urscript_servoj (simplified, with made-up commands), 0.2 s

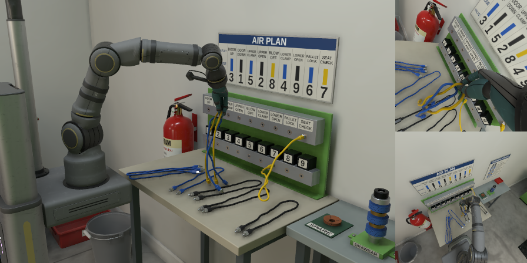R joints -114 -17 -143 82 -165 -67 122, 459 -200 1120, -12 -5 -99, 92 38 -13, 0, tips 15 57 97, 18 65 107, 3 42 104. Torso joints 554. Base. Camera -355 -1158 1426, 58 77 -28, 80 -60 0
servoj([-1.9910, -0.2965, -2.5010, 1.4311, -2.8792, -1.1725, 2.1228])
rq_move(255)
set_thumb([0.015, 0.057, 0.097])
set_index([0.018, 0.065, 0.107])
set_middle([0.003, 0.042, 0.104])
set_torso([0.554])
set_base([0.000, 0.000, 0.0000])

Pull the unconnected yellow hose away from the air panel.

servoj([-1.9919, -0.2962, -2.5019, 1.4312, -2.8798, -1.1723, 2.1229])
set_thumb([0.020, 0.082, 0.072])
set_index([0.018, 0.057, 0.106])
set_middle([0.005, 0.026, 0.095])
